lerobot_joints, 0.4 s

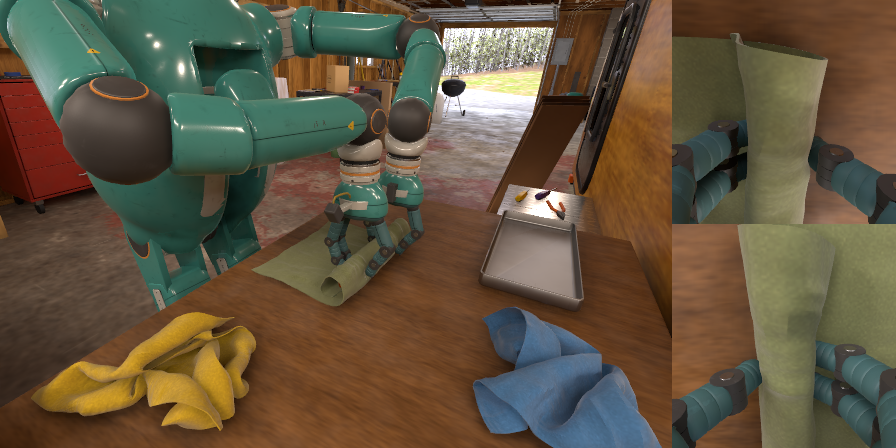R joints 70 33 -67 99 65 -90 -103, 421 -44 829, 6 0 -100, -100 -1 -6, 24, tips 0 -21 145, 12 21 147, -12 19 146. L joints 92 40 -99 96 -90 64 75, 426 77 818, -3 0 -100, 100 1 -3, 18, tips 0 18 145, 12 -17 146, -12 -18 146. Torso joints 483. Base. Camera 655 -511 1138, -47 78 -41, 85 53 3
{"right_j1.pos": 69.9, "right_j2.pos": 33.2, "right_j3.pos": -67.4, "right_j4.pos": 99.5, "right_j5.pos": 65.4, "right_j6.pos": -89.7, "right_j7.pos": -103.3, "right_grip.pos": 19, "right_thumb_x.pos": 0.0, "right_thumb_y.pos": -20.8, "right_thumb_z.pos": 145.2, "right_index_x.pos": 11.5, "right_index_y.pos": 20.6, "right_index_z.pos": 146.7, "right_middle_x.pos": -11.5, "right_middle_y.pos": 19.2, "right_middle_z.pos": 146.5, "left_j1.pos": 92.0, "left_j2.pos": 39.7, "left_j3.pos": -98.8, "left_j4.pos": 96.2, "left_j5.pos": -90.0, "left_j6.pos": 63.6, "left_j7.pos": 75.0, "left_grip.pos": 15, "left_thumb_x.pos": 0.0, "left_thumb_y.pos": 17.8, "left_thumb_z.pos": 144.9, "left_index_x.pos": 11.5, "left_index_y.pos": -17.2, "left_index_z.pos": 146.3, "left_middle_x.pos": -11.5, "left_middle_y.pos": -18.4, "left_middle_z.pos": 146.1, "t1.pos": 483.1, "forward.pos": 0.0, "left.pos": 0.0, "turn_left.pos": 0.0}

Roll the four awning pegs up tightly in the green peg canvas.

{"right_j1.pos": 69.5, "right_j2.pos": 34.1, "right_j3.pos": -68.6, "right_j4.pos": 103.8, "right_j5.pos": 60.6, "right_j6.pos": -89.2, "right_j7.pos": -99.7, "right_grip.pos": 7, "right_thumb_x.pos": 0.0, "right_thumb_y.pos": -9.5, "right_thumb_z.pos": 141.7, "right_index_x.pos": 11.5, "right_index_y.pos": 11.0, "right_index_z.pos": 143.9, "right_middle_x.pos": -11.5, "right_middle_y.pos": 10.6, "right_middle_z.pos": 143.7, "left_j1.pos": 93.0, "left_j2.pos": 40.6, "left_j3.pos": -100.1, "left_j4.pos": 100.8, "left_j5.pos": -96.4, "left_j6.pos": 61.8, "left_j7.pos": 81.5, "left_grip.pos": 3, "left_thumb_x.pos": 0.0, "left_thumb_y.pos": 3.3, "left_thumb_z.pos": 139.2, "left_index_x.pos": 11.5, "left_index_y.pos": -7.1, "left_index_z.pos": 142.9, "left_middle_x.pos": -11.5, "left_middle_y.pos": -6.5, "left_middle_z.pos": 142.3, "t1.pos": 482.9, "forward.pos": 0.0, "left.pos": 0.0, "turn_left.pos": 0.0}
